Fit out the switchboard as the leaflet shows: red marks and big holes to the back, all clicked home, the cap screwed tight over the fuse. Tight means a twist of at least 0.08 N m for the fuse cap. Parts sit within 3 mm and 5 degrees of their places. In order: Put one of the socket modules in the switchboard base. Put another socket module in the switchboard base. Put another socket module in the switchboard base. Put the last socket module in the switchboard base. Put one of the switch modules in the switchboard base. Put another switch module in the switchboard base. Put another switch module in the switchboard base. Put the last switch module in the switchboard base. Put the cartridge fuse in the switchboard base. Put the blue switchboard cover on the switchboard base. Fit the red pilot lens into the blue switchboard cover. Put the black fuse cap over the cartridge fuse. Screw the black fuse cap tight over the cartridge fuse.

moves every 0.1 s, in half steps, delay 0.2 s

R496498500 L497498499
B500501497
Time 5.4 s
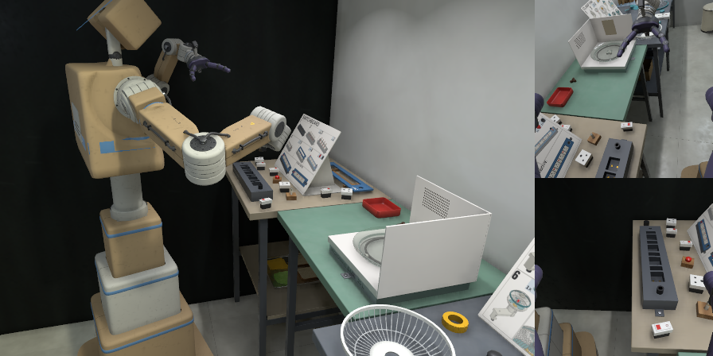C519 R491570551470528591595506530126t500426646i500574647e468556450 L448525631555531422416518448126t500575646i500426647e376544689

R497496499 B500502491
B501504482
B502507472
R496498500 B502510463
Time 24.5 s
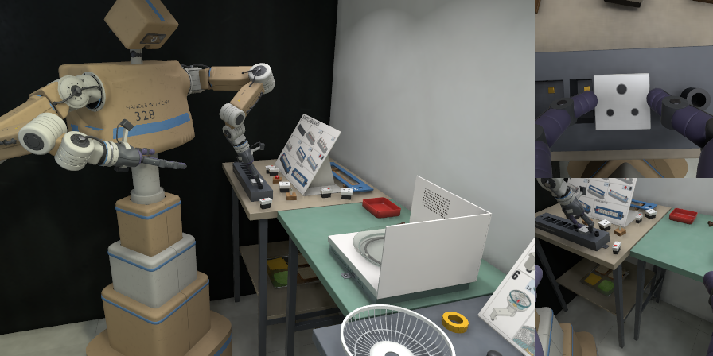C519 R435570495565528571573506432126t500426646i500574647e335556465 L494629619538592511527501404039t500527645i500471647e497528633

Lt500510500i500492500
Lt500507501i500495500
Li500498500
L498492504
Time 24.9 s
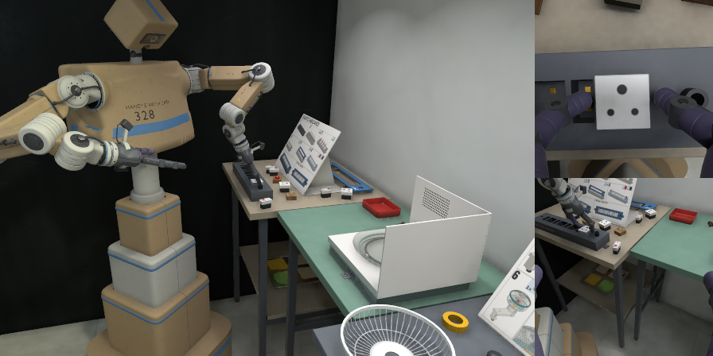C519 R434570495565528571573506432126t500426646i500574647e335556465 L494629619538592511527501404053t500534645i500465647e497528634

L498480504e497480499
L503470512499496503500e499468514
L510466529499488505500
L521470550497480511500
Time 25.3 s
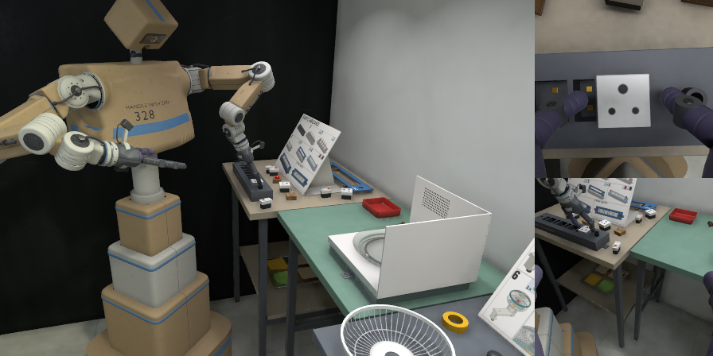C519 R435570495565528571573506432126t500426646i500574647e335556465 L494627620538592511527501404058t500538646i500463647e497526634

L529484571497472514500
L536492586494468518500
L539498591493466519500e486514655
L537500592490468518500
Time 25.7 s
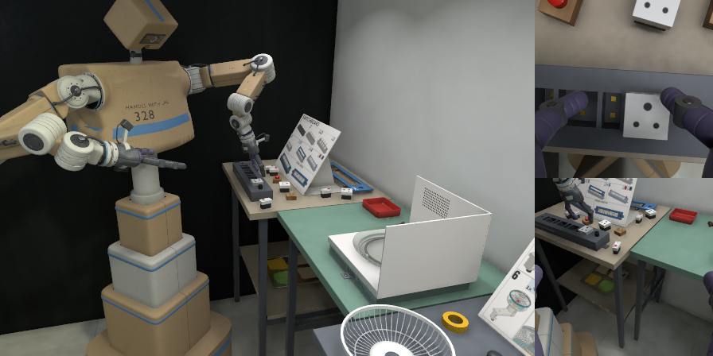C519 R434570495565528571573506432126t500426646i500574647e335556465 L497622629530594514539501408058t500538646i500463647e498520650

L533500597490468518500e457528638
L529500602488468519500e447532625
L523500608487470522500
L516502612487472522500
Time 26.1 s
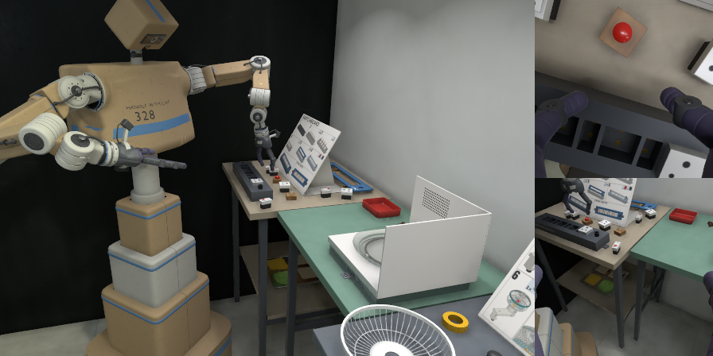C519 R435570495565528571573506432126t500426646i500574647e335556465 L505622648514598513559502420058t500538646i500463647e493523682

L508506614488474519500e442536575
L500506617490478518500
L492506615491482517500
L490506611493484516500
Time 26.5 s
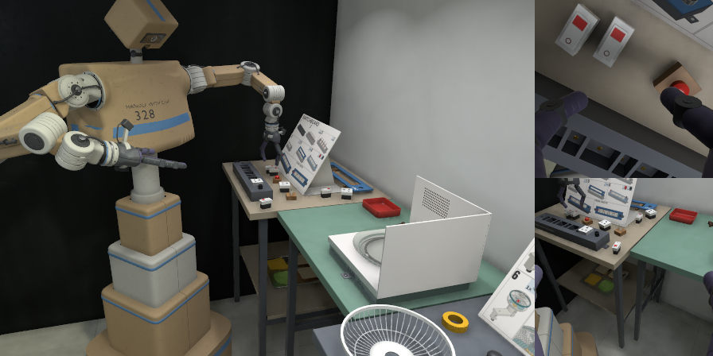C519 R435570495565528571573506432126t500426646i500574647e335556465 L508623670496600504574506433058t500538646i500463647e479530703

L487506610498484513500
L488504612502486508500
L491502613505488504500
L501498609510492501500
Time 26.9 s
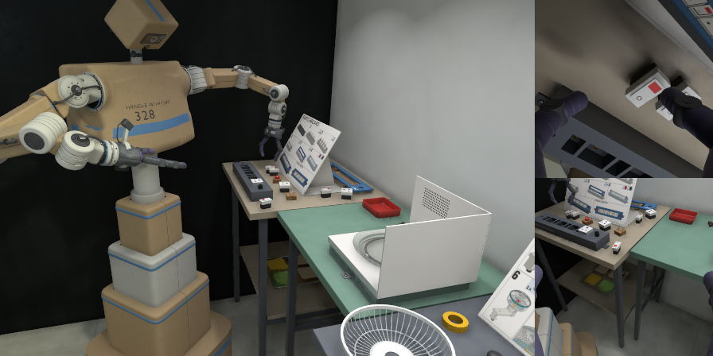C519 R435570495565528571573506432126t500426646i500574647e335556465 L506625694484599497581511443058t500538646i500463647e472534710

L516494605516498495500
L536490595519506489500
L554490582519514481500
L565490561518524480500
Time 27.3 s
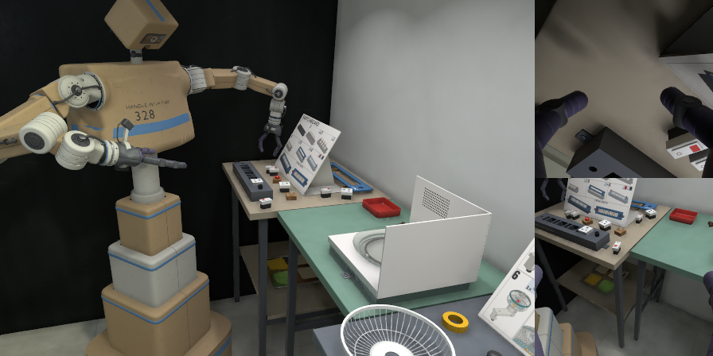C519 R435570495565528571573506432126t500426646i500574647e335556465 L507625717484599501585514449058t500538646i500463647e471535711

L572492545515530479500
L572494531511534479500
L568498520505536481500
L564504513501538483500
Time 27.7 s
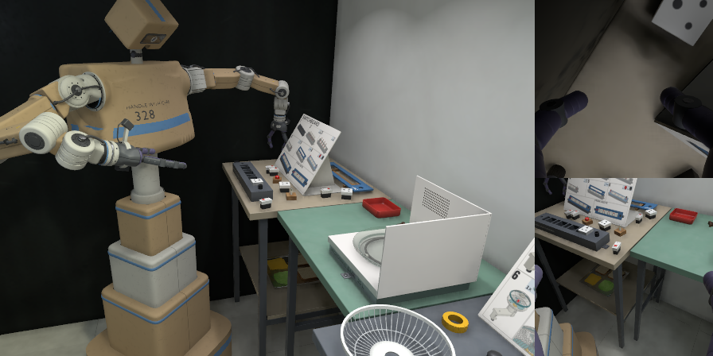C519 R435570495565528571573506432126t500426646i500574647e335556465 L519624732497599512578510439058t500538646i500463647e475534708

L561508508501538486500
L550508502500532488500
L537506499499526491500
L522502498499516494500
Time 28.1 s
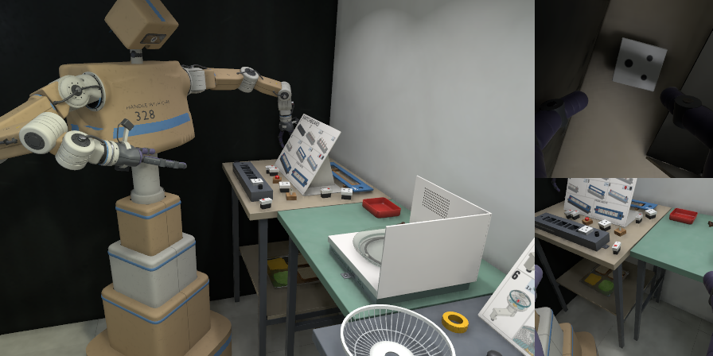C519 R435570495565528571573506432126t500426646i500574647e335556465 L533625736511599512561503421058t500538646i500463647e479536703

hold
hold
hold
hold
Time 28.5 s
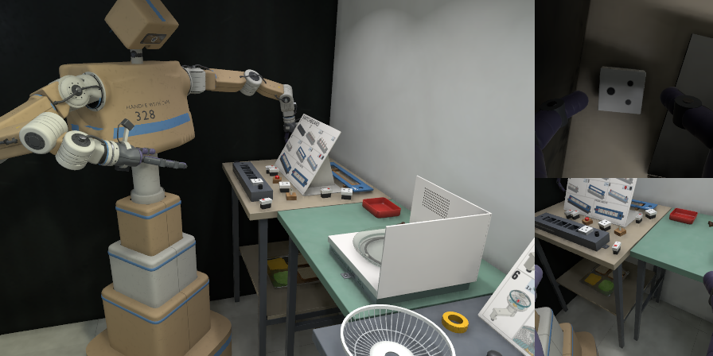C519 R435570495565528571573506432126t500426646i500574647e335556465 L539626736516598510551500414058t500538646i500463647e482539699

hold
L498496497
hold
hold
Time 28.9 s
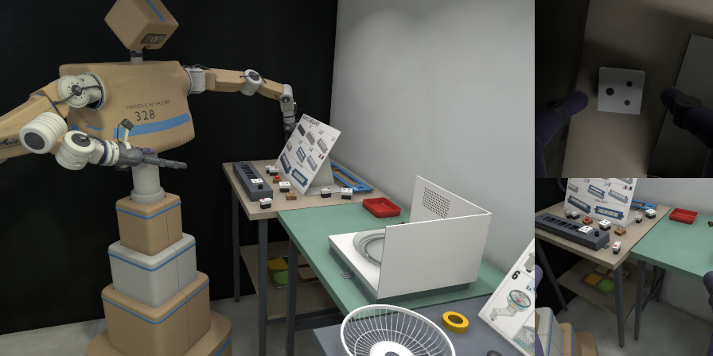C519 R435570495565528571573506432126t500426646i500574647e335556465 L539626736517598510551500414058t500538646i500463647e482539700

hold
R492488491
R487476478
R477460458
R469448441
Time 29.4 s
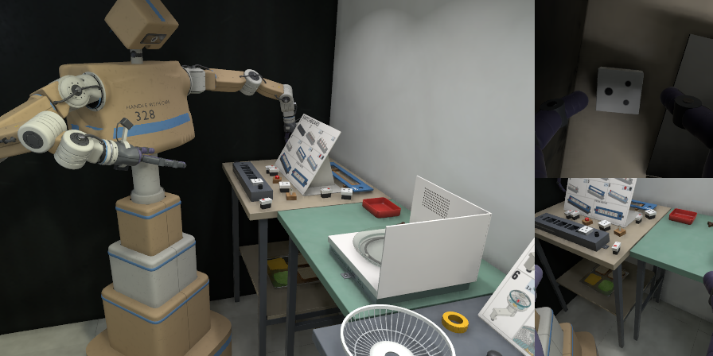C519 R434568494565528571573506432126t500426646i500574647e335555465 L539626735517598510551500414058t500538646i500463647e482538700

R464446433
R464452433
R470464446
R477476462
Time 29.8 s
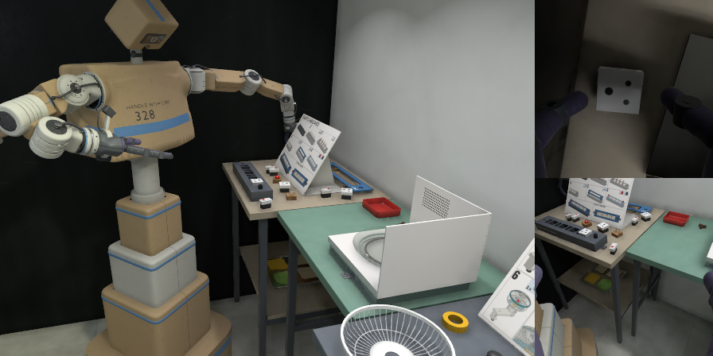C519 R428559482565528571573506431126t500426646i500574647e334547463 L539626735517598510551500414058t500538646i500463647e482538700

R487488482 L497496499
hold
hold
hold
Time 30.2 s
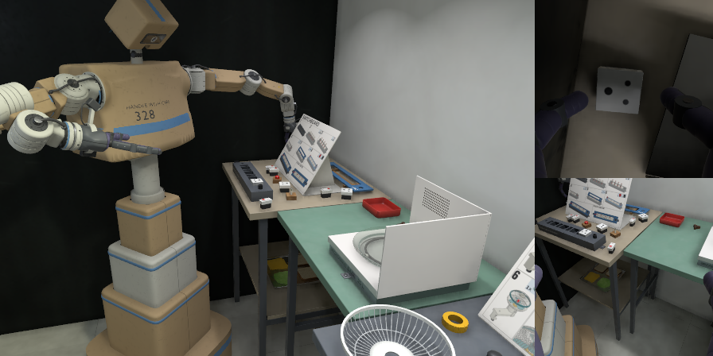C519 R425555475565528571573506432126t500426646i500574647e335541462 L539626735517598510551500414058t500538646i500463647e482538700

hold
hold
R494498501
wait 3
L509492499500500496500
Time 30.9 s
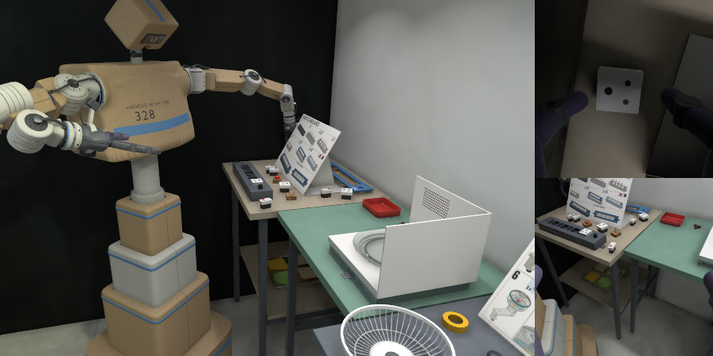C519 R425555475565528571573506432126t500426646i500574647e335541462 L539626735517598510551500414058t500538646i500463647e482538700

L554468505499498475500
L618424518499492444500
L658376533500482423500
L650352540500478418500
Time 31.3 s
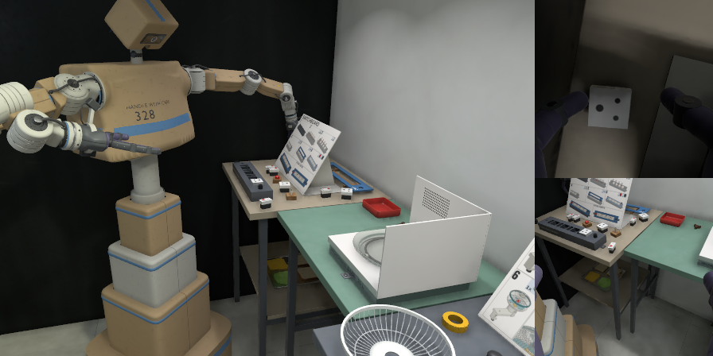C519 R425555475565528571573506432126t500426646i500574647e335541462 L547622736528596510551494415058t500538646i500463647e482538700

L595382534499484440500
L543434521499490468500
hold
hold
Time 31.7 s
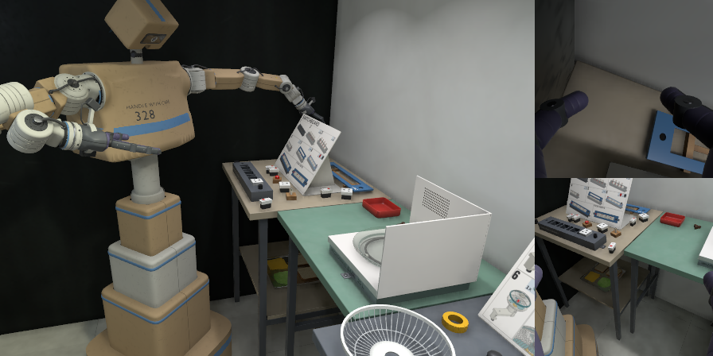C519 R425555475565528571573506432126t500426646i500574647e335541462 L573597743566574515553468421058t500538646i500463647e480535703

L498496501
L499496498
L507488484494500494500
L527466451476502484500
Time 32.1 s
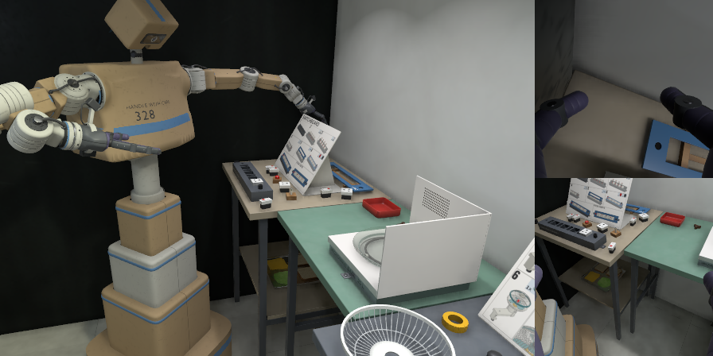C519 R425555475565528571573506432126t500426646i500574647e335541462 L574596743568572516553467422058t500538646i500463647e479535703

L553430405453504472500
L572380363431506462500
L574324341415512453500
L559266334405520447500
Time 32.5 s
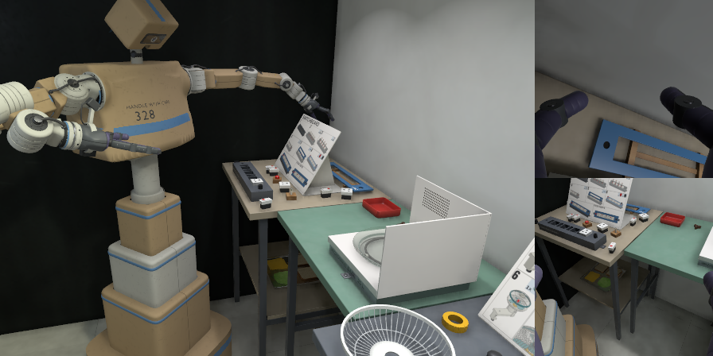C519 R425555475565528571573506432126t500426646i500574647e335541462 L583587729577564499546443432058t500538646i500463647e479534704

L524222346401528445500
L485206374408536448500
L450224409423538453500
L435276443442534462500
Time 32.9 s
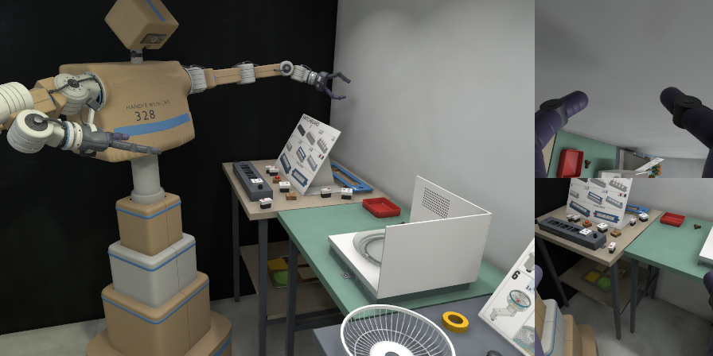C519 R425555475565528571573506432126t500426646i500574647e335541462 L593536695589517458510402482058t500538646i500463647e476530706

L442344470460526473500
L464416487479516485500
hold
L495490499
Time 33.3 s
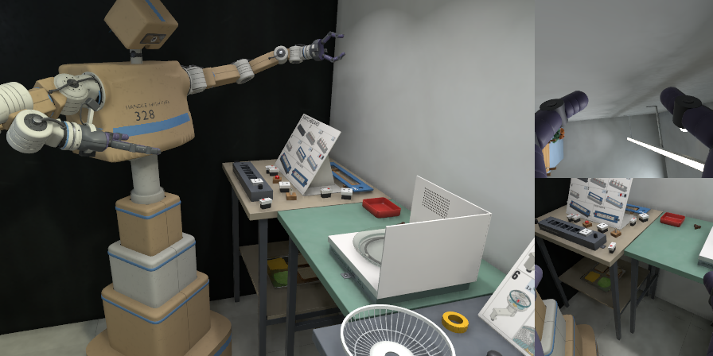C519 R425555475565528571573506432126t500426646i500574647e335541462 L582495684578479441487403518058t500538646i500463647e473527708

hold
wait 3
L497498502
hold
hold
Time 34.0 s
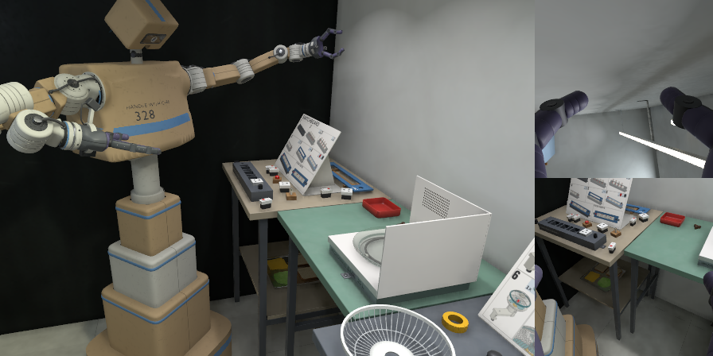C519 R425555475565528571573506432126t500426646i500574647e335541462 L581493684576477440486403520058t500538646i500463647e473527708

L496496500
hold
L496496498
L504506476502502503500
L525534417508508509500
L547582329517516520500
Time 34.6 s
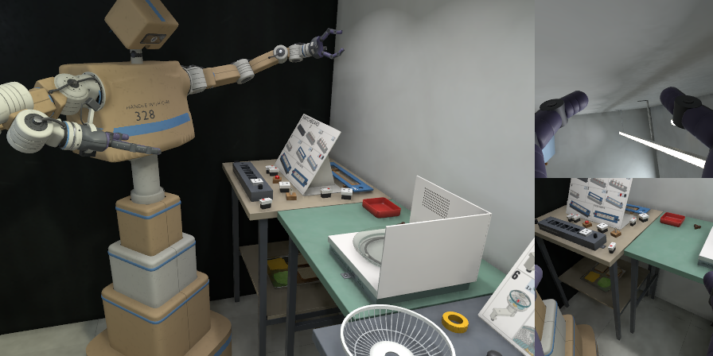C519 R425555475565528571573506432126t500426646i500574647e335541462 L581493684576477440486403520058t500538646i500463647e473527708

L549640244523522530500
L521694191524528537500
L471738165523532542500
L416752186519532542500
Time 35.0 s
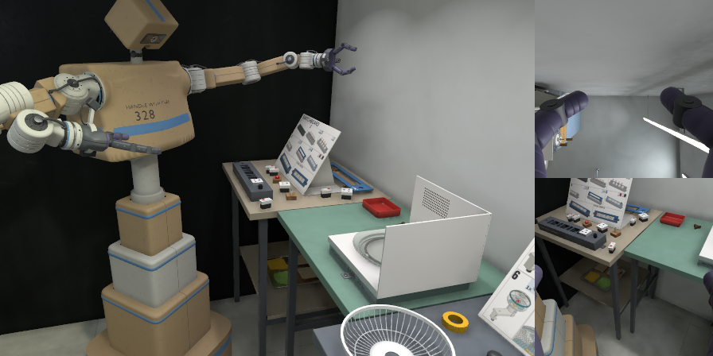C519 R425555475565528571573506432126t500426646i500574647e335541462 L590515644570497429504400508058t500538646i500463647e482528700

L379726241512528539500
L375676312506522534500
L408610390503514521500
L455546457502506511500
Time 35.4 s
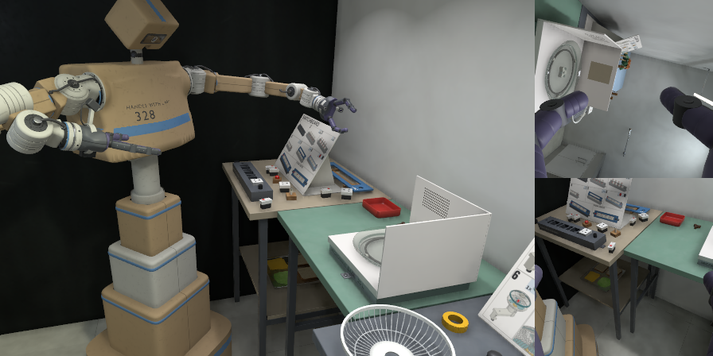C519 R425555474565528571573506432126t500426646i500574647e335541462 L573565583550524417533406493058t500538646i500463647e494541680

hold
hold
R499498505
hold
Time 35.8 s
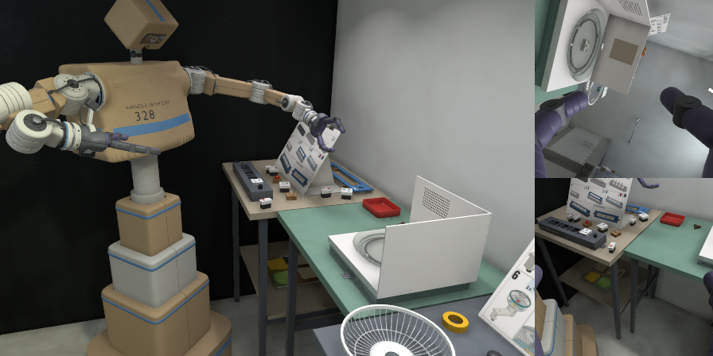C519 R425555475565528571573506432126t500426646i500574647e335541462 L564575573545528415539409491058t500538646i500463647e495547675

hold
hold
L500496504
hold
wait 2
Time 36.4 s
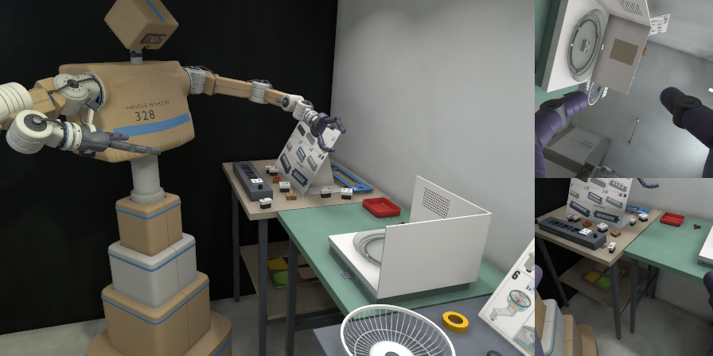C519 R425555475565528571573506432126t500426646i500574647e335541462 L565575573545528415539409491058t500538646i500463647e495547675

L492504498
L465532470501504506500
L410582421501510518500e502534461
L335636373501516532500e500562434
L255666346500520547500e486592415
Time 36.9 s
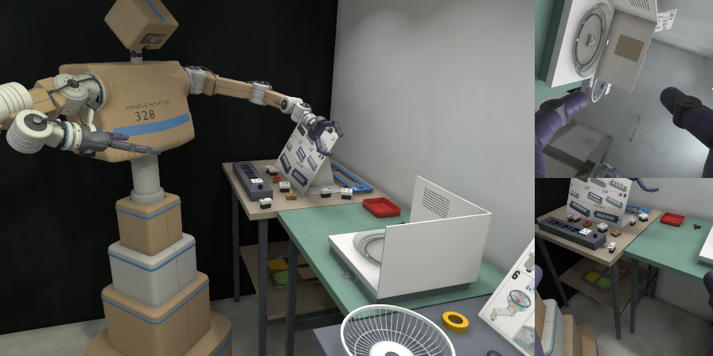C519 R425555475565528571573506432126t500426646i500574647e335541462 L560580569542530414542410489058t500538646i500463647e495548673

L187664350497522558500e466612406
L149634375497522565500e446618407
L160584416496518563500e433606419
L213536451498512555500e431584436
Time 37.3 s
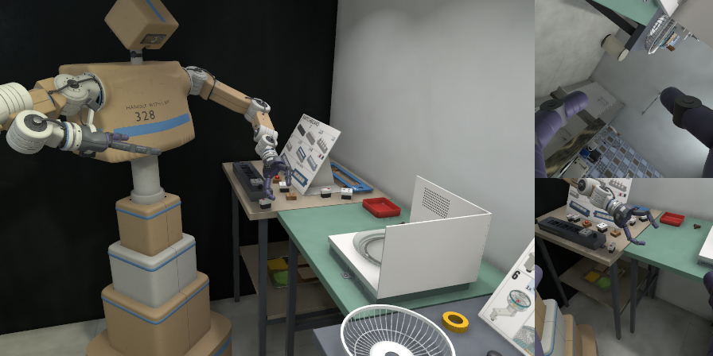C519 R425555474565528571573506432126t500426646i500574647e335541462 L505613538516540410569430482058t500538646i500463647e492565658

L290508477500508542500e444558454
L384496493499506526500
L463496501
L495498503
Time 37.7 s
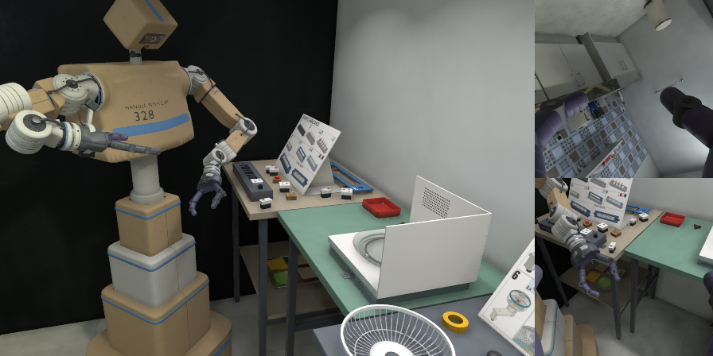C519 R424555474565528571573506432126t500426646i500574647e335541462 L451621528495541409588458476058t500538646i500463647e478584644

hold
hold
hold
hold
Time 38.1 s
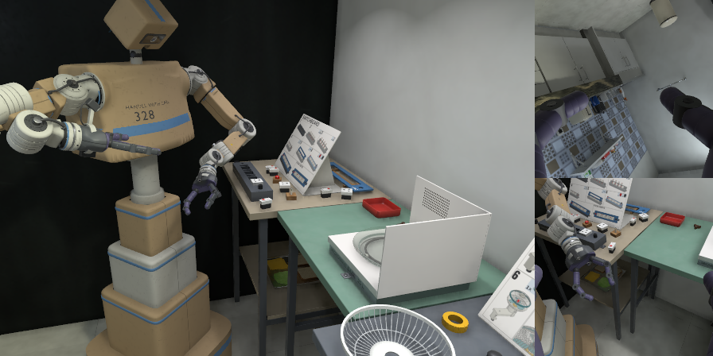C519 R425555474565528571573506432126t500426646i500574647e335541462 L449621527493540409588460476058t500538646i500463647e477585644

L502498503
hold
hold
hold
L499498503
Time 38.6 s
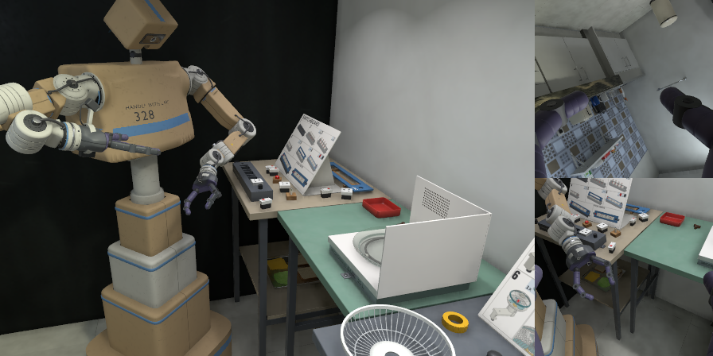C519 R425555474565528571573506432126t500426646i500574647e335541462 L449621528493540409588460475058t500538646i500463647e477585644

L506506506500496500500
L515520514503490501500e484516512
L528538527507482500500e472530526
L543560544513474502500e458540539
L552586567520468502500e445546552
L552608590528466500500e432544562
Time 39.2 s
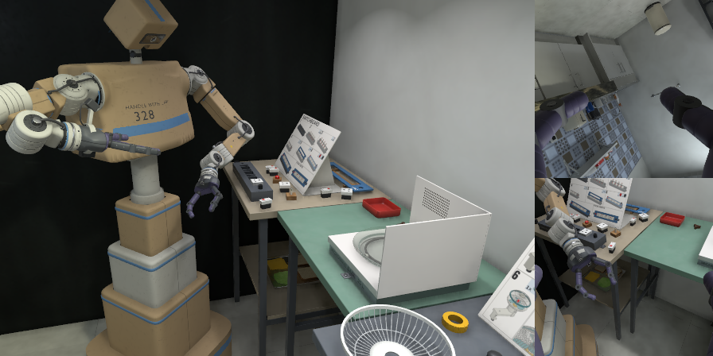C519 R425555474565528571573506432126t500426646i500574647e335541462 L452625530499542409590461480058t500538646i500463647e474588647

L548628618534466498500e423540570
L537644650544466499500e415534577
L522644676549468501500e414524578
L505636691552472501500e414514575
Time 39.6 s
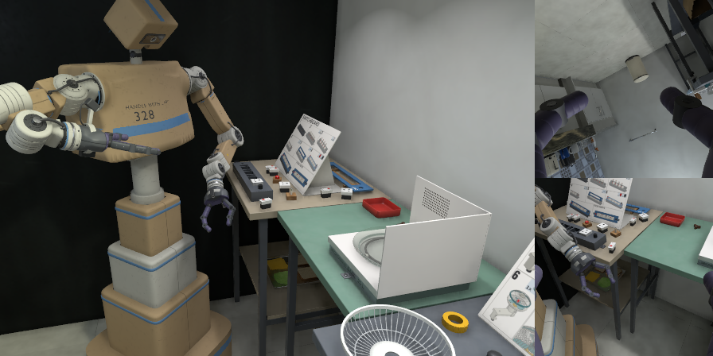C519 R425555474565528571573506432126t500426646i500574647e335541462 L464648548518559421593464494058t500538646i500463647e461597660

L492624699553478503500e421504571
L478604691551484504500e430496561
L474576663544488504500e445492547
L475552632534492503500e457492538
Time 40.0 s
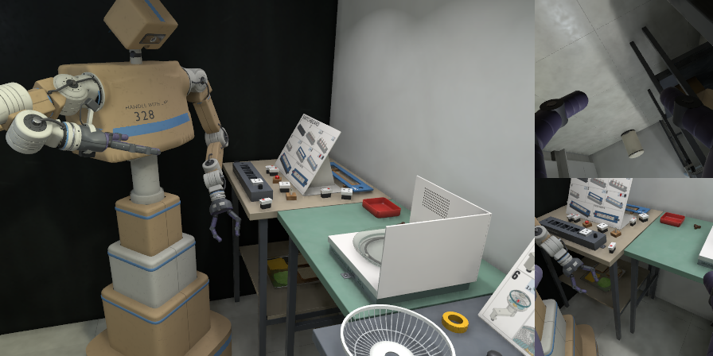C519 R424555475565528571573506432126t500426646i500574647e335541462 L466678587529583452594466499058t500538646i500463647e444600677

L483528585522496501500e474494523
L492512540510498501500
hold
hold
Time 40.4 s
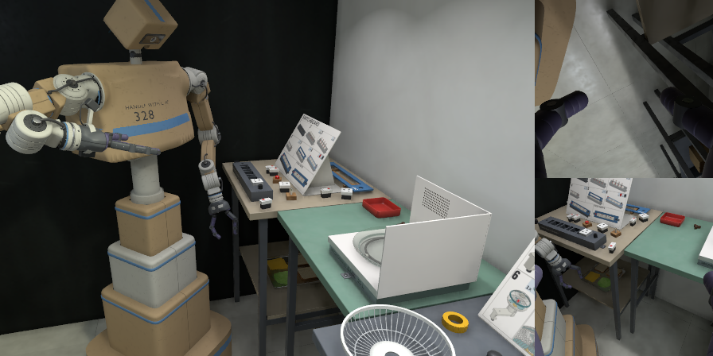C519 R424555475565528571573506432126t500426646i500574647e335541462 L461690615529592475595469497058t500538646i500463647e435598685

hold
hold
hold
L500498500
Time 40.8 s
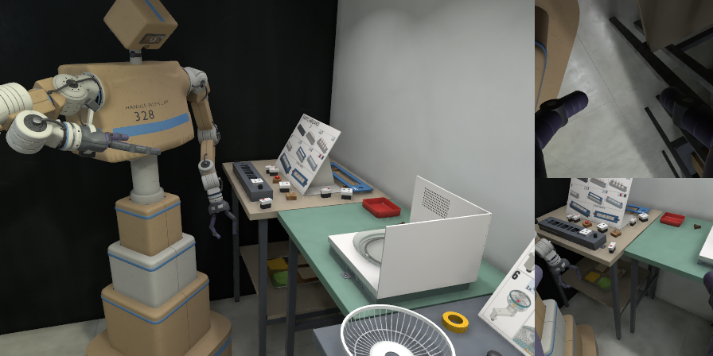C519 R425555475565528571573506432126t500426646i500574647e335541462 L461691616529593476595469497058t500538646i500463647e435598685

hold
L500498500
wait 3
L497500502501498502500
L490510506502494503500e479506492
L476524514503486510500e453512484
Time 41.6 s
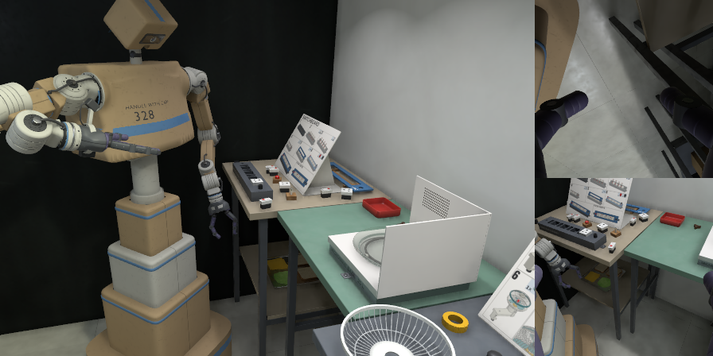C519 R425555475565528571573506432126t500426646i500574647e335541462 L461690616529593476595469497058t500538646i500463647e435598685

L454540528507476515500e428514478
L427552549512468523500e405510471
L397560574516464530500e390502466
L363564594520460537500e382492464
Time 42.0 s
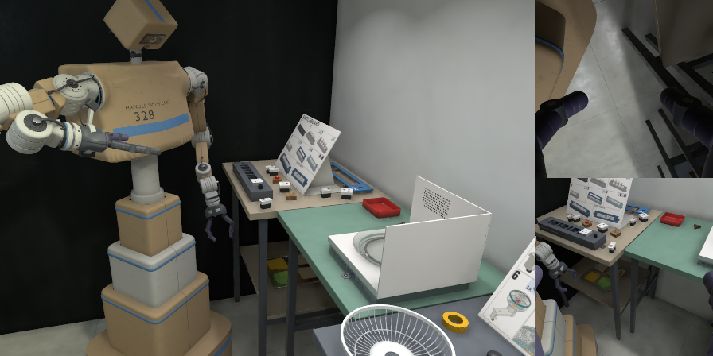C519 R425555475565528571573506432126t500426646i500574647e335541462 L454697620524596483597477508058t500538646i500463647e426600682

L339554604521460539500e388482462
L329538603521462539500e399476465
L340520587519468535500e419474470
L385506558514480524500e449482477
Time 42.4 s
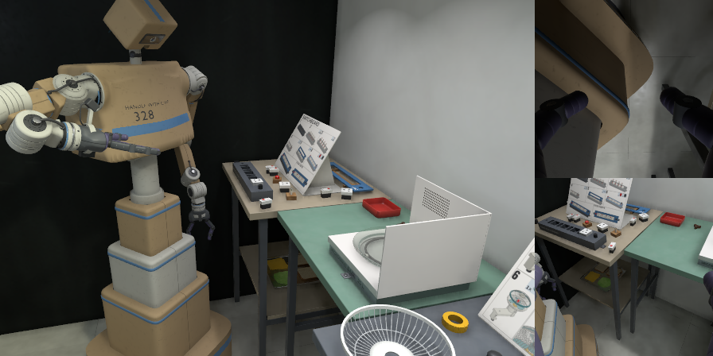C519 R424555475565528571573506432126t500426646i500574647e335541462 L424709640499600500594501534058t500538646i500463647e403598675

L437500531508490514500e474490488
L478500513
hold
hold
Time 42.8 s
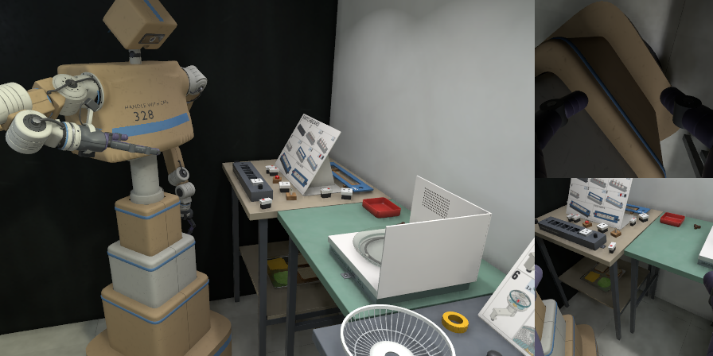C519 R424555475565528571573506432126t500426646i500574647e335541462 L403711650484598507588511546058t500538646i500463647e391594671

hold
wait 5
B500500503
B500500509
B500499514
